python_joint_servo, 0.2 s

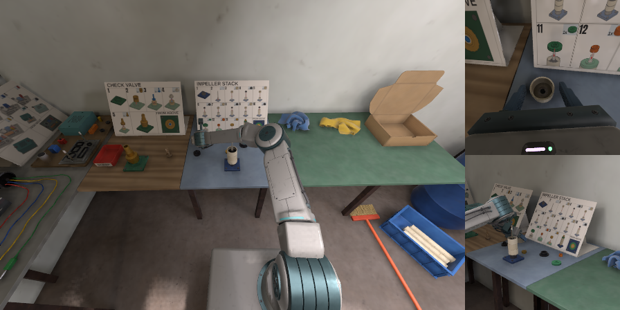R joints 2 79 58 75 54 -44 87, 768 335 825, 73 18 -66, 23 -97 0, 68. Torso joints 514. Camera 3 151 1525, 67 1 -74, 1 -100 0
arm.servo_j([0.030, 1.379, 1.019, 1.304, 0.948, -0.775, 1.521])
arm.gripper.move(0.068)
torso.move(0.514)

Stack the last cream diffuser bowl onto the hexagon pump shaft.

arm.servo_j([0.023, 1.386, 1.016, 1.288, 0.950, -0.769, 1.516])
